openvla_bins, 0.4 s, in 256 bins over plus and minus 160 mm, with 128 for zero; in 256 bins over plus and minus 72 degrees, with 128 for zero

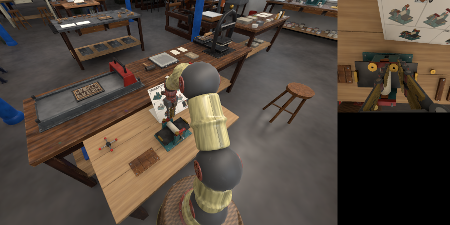R 12 19 977, 0 66 75, 72 -52 46, 23. Base. Head -29 48. Camera 898, 0 -66 -75

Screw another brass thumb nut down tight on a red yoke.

128 128 128 128 128 128 64 128 128 128 128 128
